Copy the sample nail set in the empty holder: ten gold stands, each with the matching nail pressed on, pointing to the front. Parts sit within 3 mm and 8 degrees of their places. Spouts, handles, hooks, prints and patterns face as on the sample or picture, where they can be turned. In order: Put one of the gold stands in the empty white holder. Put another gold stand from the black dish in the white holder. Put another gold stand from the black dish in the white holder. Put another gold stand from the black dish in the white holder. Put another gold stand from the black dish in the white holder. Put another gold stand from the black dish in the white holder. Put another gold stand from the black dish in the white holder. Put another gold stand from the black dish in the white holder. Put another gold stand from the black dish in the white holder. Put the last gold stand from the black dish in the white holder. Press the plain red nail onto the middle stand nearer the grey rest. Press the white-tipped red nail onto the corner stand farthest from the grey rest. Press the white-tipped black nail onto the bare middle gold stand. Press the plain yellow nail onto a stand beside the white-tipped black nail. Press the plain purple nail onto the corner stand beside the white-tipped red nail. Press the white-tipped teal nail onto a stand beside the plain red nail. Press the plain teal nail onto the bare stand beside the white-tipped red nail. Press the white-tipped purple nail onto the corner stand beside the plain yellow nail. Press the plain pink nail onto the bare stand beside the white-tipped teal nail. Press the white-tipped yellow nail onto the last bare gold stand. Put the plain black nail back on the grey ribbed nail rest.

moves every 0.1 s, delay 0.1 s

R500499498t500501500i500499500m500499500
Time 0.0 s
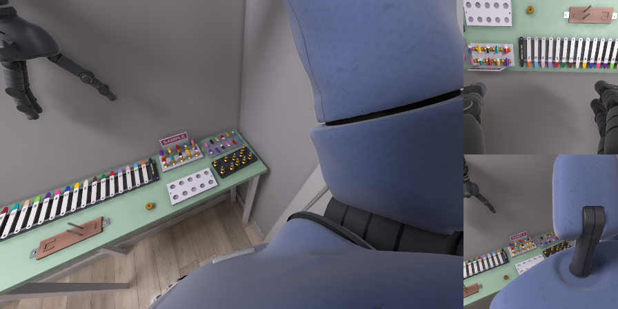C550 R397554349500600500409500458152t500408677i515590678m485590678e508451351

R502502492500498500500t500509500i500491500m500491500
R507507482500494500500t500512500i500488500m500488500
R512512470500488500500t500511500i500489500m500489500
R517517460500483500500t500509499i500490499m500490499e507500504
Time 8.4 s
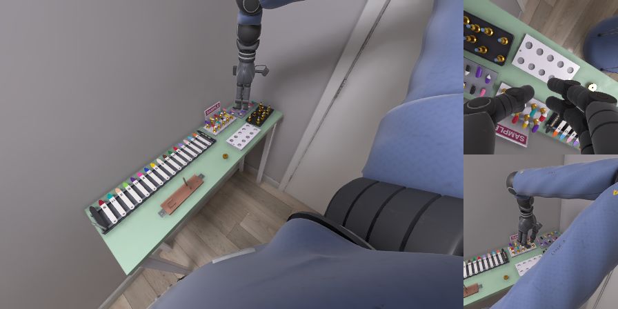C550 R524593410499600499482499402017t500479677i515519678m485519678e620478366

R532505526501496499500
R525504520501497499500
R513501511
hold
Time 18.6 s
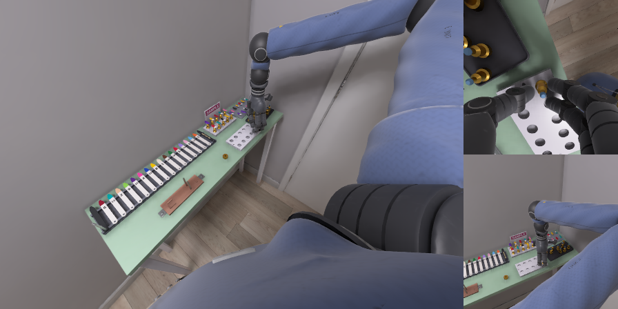C550 R536629412503600495542494409017t500480677i515519678m485519678e627507375

R499482500e499491497
R500475507500498500500
R501474516501496500500
R502480526501495500500
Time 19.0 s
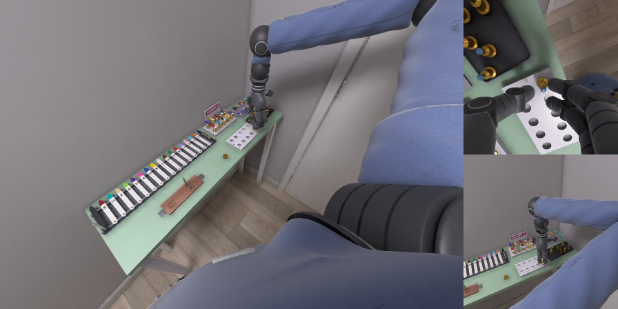C550 R536620416503600496544495410017t500480677i515519678m485519678e627503374

R503488533501493500500
R503494536501492500500
R503497535502492500500e488497506
R502502525502494500500
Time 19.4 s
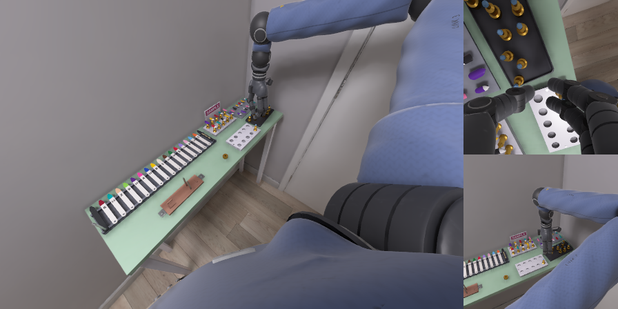C550 R538617429503600497553496415017t500480677i515519678m485519678e622501376

R501505515502496500500
R501505506
R501501501501499500500
hold
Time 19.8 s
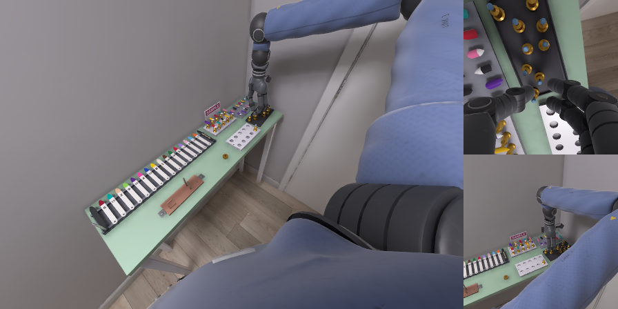C550 R538619436503600498557497418017t500480677i515519678m485519678e621501377

hold
R499506499
R500514499
R500518499
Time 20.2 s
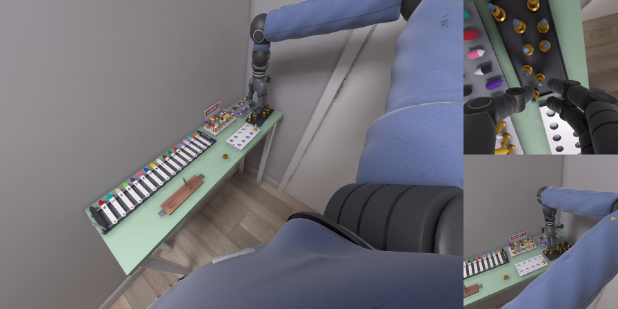C550 R538622436503600499557497418017t500480677i515519678m485519678e621503378

R500517499
R500513498
R500507498
R499502498
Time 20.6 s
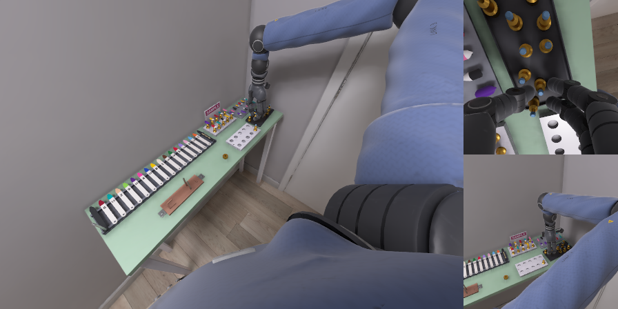C550 R539629436503600498557497418017t500480677i515519678m485519678e621506379

hold
hold
hold
Rt500506500i500495500m500495500
hold
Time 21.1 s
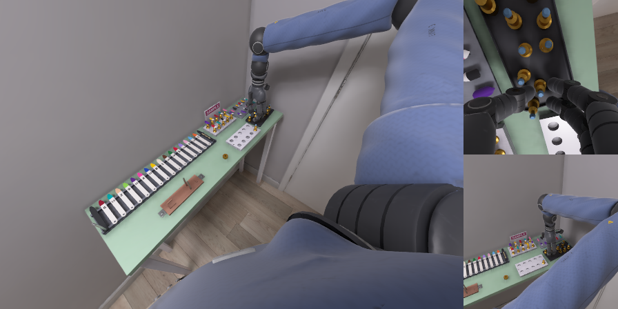C550 R538629436503600499557497418012t500482677i515517678m485517678e621506379

Rt500506500i500495500m500495500
Rt500506500i500495500m500495500
Rt500500499i500500499m500495500
Rt500500499i500500499m500495500
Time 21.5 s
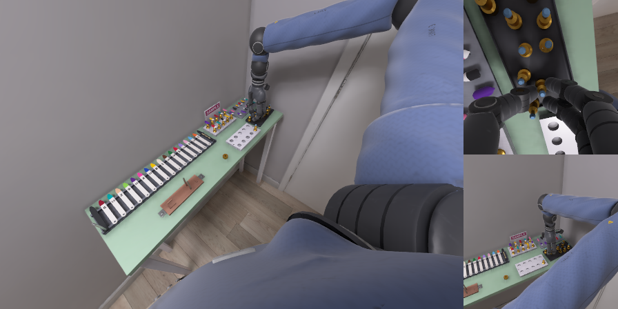C550 R538629436503600499557497418005t500486677i515515679m485512678e621506379

R500499499m500495500
Rt500504499i500497499m500499499
Rt500506499i500496499m500500499
hold
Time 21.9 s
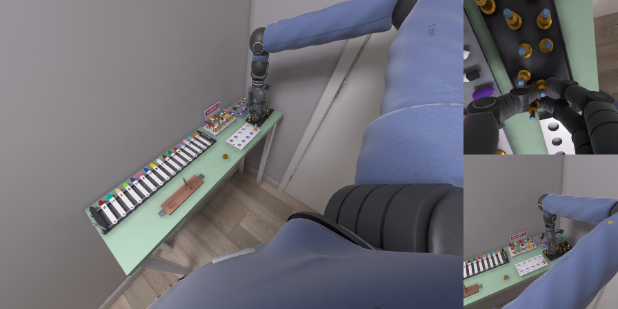C550 R539630436503600499557497418003t500487677i515516678m485509677e621507379

Rt500504499
Ri500495499
Rt500502499
hold
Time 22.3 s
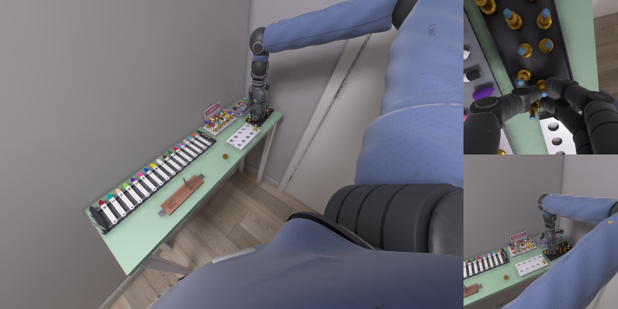C550 R539629436503600499557497418003t500487677i515516678m485509677e621507379

hold
R499489499e499496499
R499479498e499491497
R497470492e503488494
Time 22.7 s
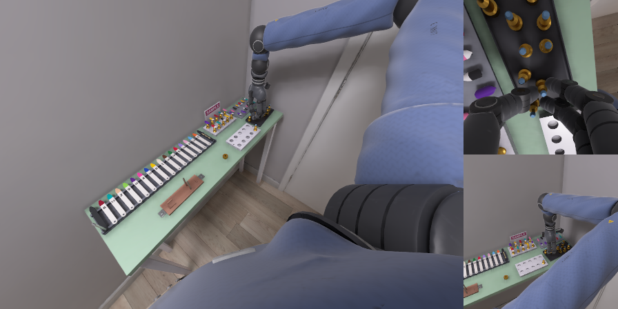C550 R538625436503600499557497418003t500487677i515516679m485509677e621504378

R496467483e507489492
R492475467e509492492
R488489454e510497493
R487498449e508501495
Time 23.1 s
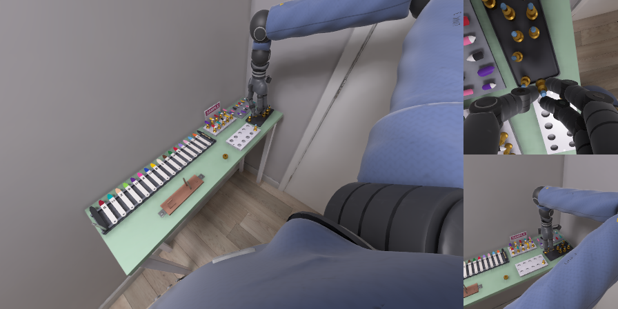C550 R535616423503600499557498418003t500487677i515516679m485509677e625500374

R487502449e506503497
R489508457e504505500
R492515469
R496517483
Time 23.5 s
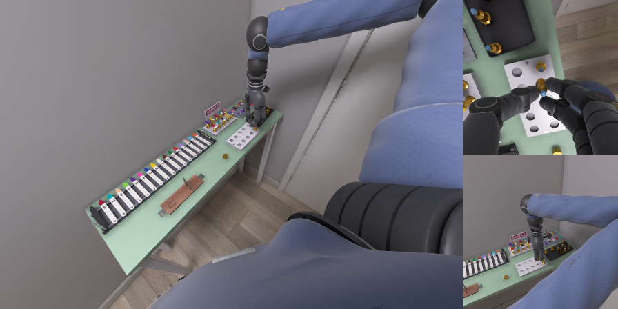C550 R531620405503600500557498418003t500487677i515516679m485509677e626501374

R498515494
R499508498
R500502499
hold
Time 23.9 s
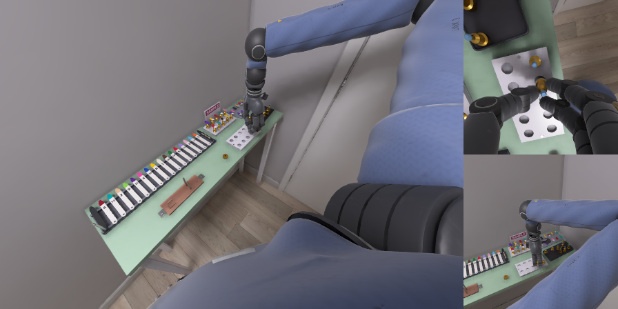C550 R531624404503600499557497418003t500487677i515516679m485509677e626503374

hold
R498500500499500499500
R497503501498500497500
R497505501
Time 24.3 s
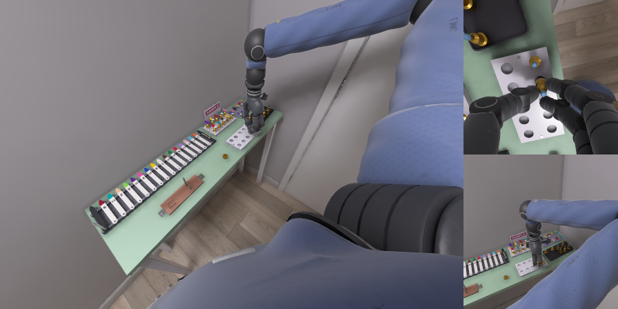C550 R530626405505600497557494418003t500487677i515516679m485509677e623503376

R498505500
R500504499
R500503498
R500502498
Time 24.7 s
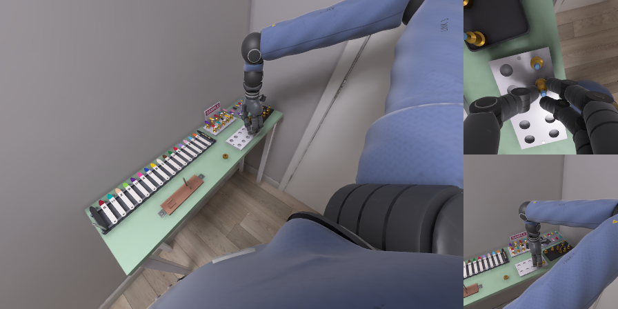C550 R530628405505600497557494418003t500487677i515516679m485509677e622504377

hold
hold
hold
R499500499t500501499i500497499
R499501499t500499500i500499500
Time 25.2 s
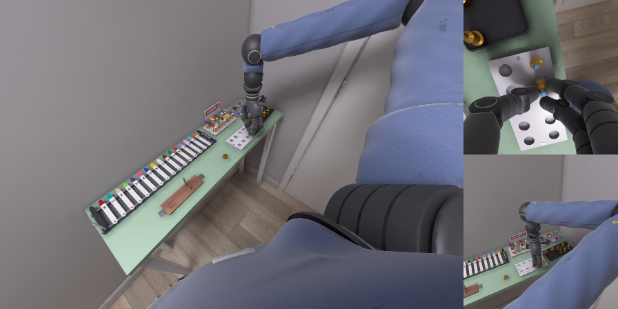C550 R530628405505600497557494418003t500487677i515516679m485509677e622504377

Rt500499500i500502500m500502500
Rt500497500i500503500m500503500
Rt500496500i500504500m500505500
Rt500494500i500505500m500507501
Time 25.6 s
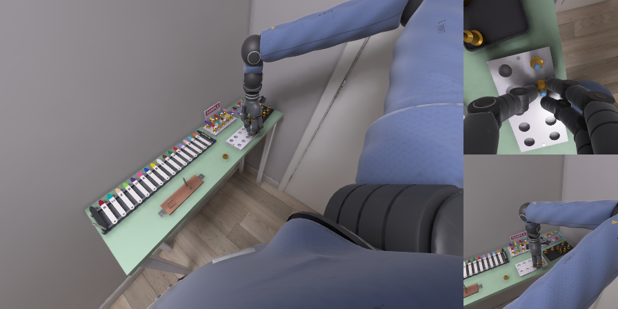C550 R530629405505600497557494418010t500483677i515519679m485513677e622504377

Ri500502500m500506501
Ri500500499m500505501
hold
hold
Ri500499500
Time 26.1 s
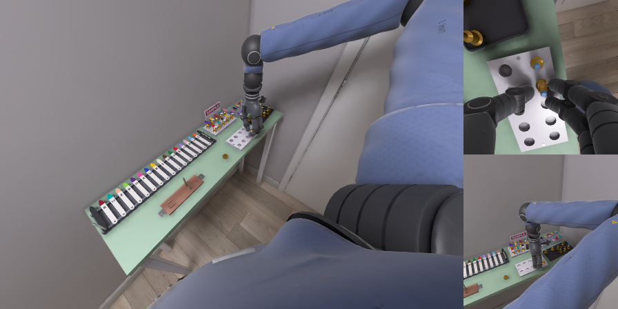C550 R530629405505600497557494418017t500479677i515520678m485518678e622504377

hold
R500497499
R500490498e502495497
R500482500
R501475507
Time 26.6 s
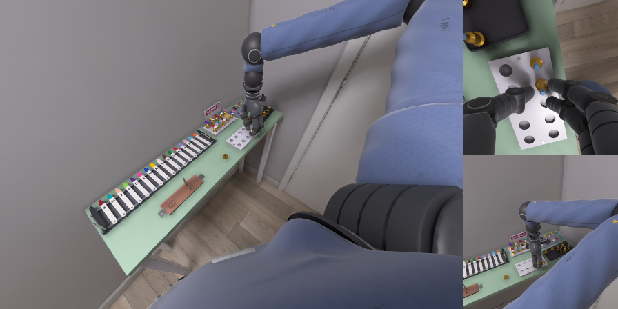C550 R530625405505600497557494418017t500479677i515519678m485518678e623502376

R503473518
R506480532
R508489542501500501500e496498501
R509494547e494499503
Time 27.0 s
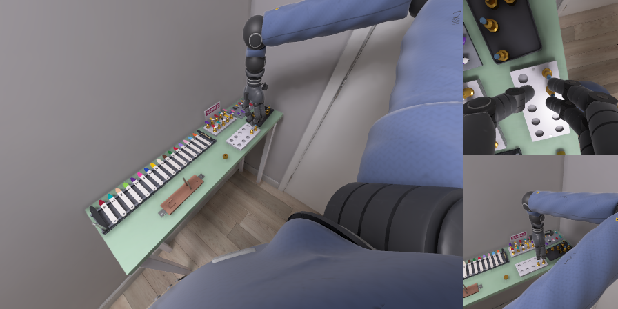C550 R533617418504600497557495418017t500479677i515519678m485518678e622499375

R509495546e492501505
R509498545502500501500e490503507
R508500541
R506504530
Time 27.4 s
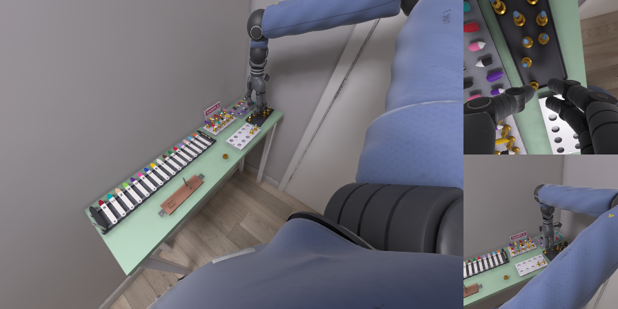C550 R537617438503600497557496418017t500479677i515519678m485518678e618499377

R504507518
R501505507
hold
hold
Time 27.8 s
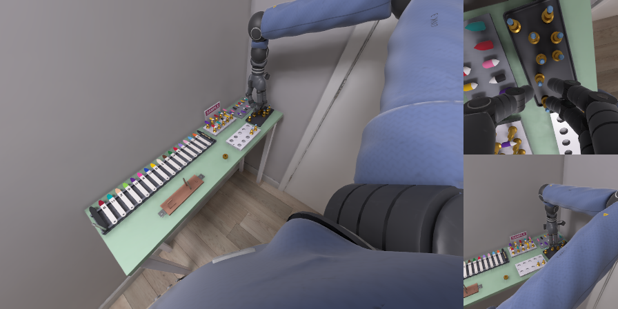C550 R538619443503600498557497418017t500479677i515519678m485518678e616501379

hold
R500506499
R500515499
R500519498
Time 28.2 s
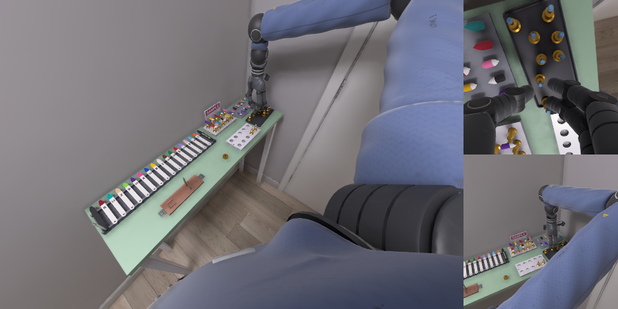C550 R538623444503600498557497418017t500479677i515519678m485518678e616503380

R500518498
R499512499
R499507499
hold
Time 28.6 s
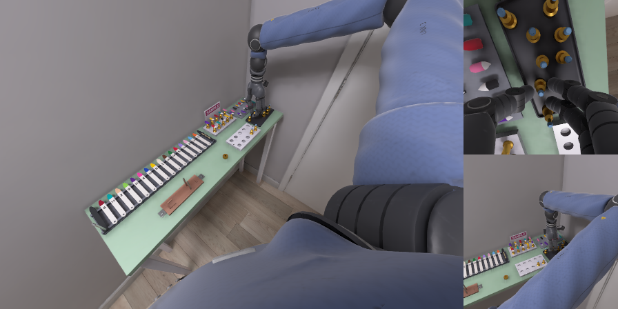C550 R538629443503600498557497418017t500479677i515519678m485518678e616506381

R500499498
hold
hold
Rt500505500i500496500m500495500
Rt500506500i500495500
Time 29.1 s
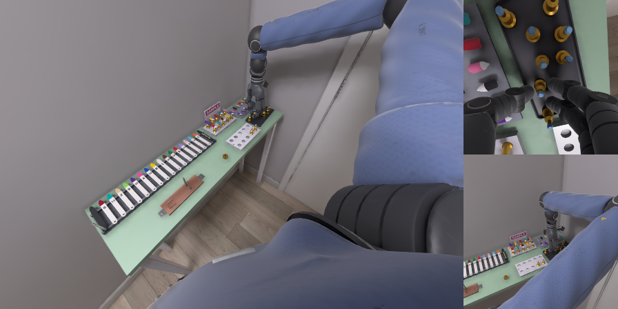C550 R538629443503600498557497418017t500479677i515519678m485518678e616506381

Rt500506500i500495500m500494500
Rt500506500i500495500m500494500
Rt500501500i500499500m500494500
Rm500494500
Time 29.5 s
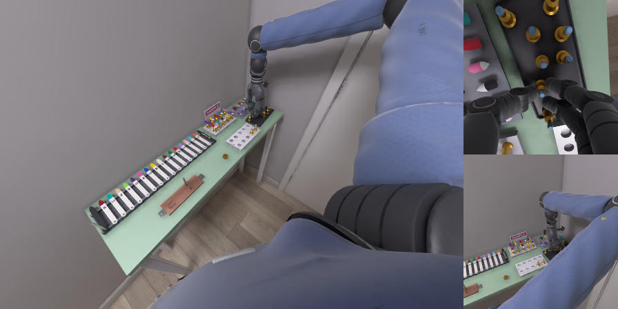C550 R538629443503600498557497418005t500485677i515515679m485512678e616506381

Rt500504498i500497499m500499499
Rt500506498i500496499m500500499
Ri500495499m500500499
Ri500495498
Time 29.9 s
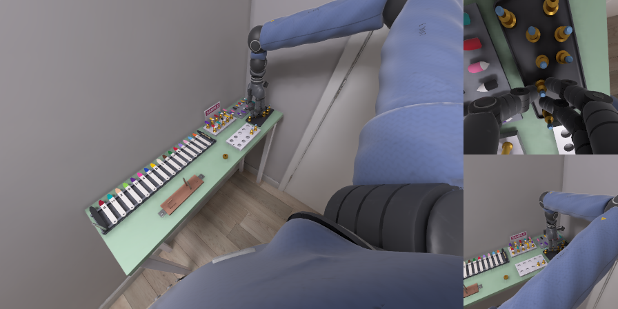C550 R538629443503600498557497418002t500487677i515515679m485509677e616506381

Ri500495498
hold
hold
R499490499
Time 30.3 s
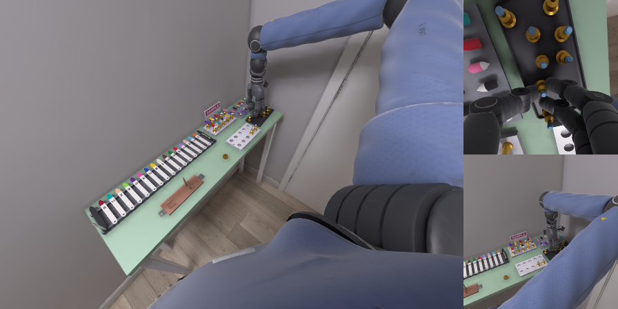C550 R538629443503600498557497418002t500487677i515515679m485508677e616506381

R499481498e501493497
R498471494e503488494
R497467488e504487493
R493474475e508490492
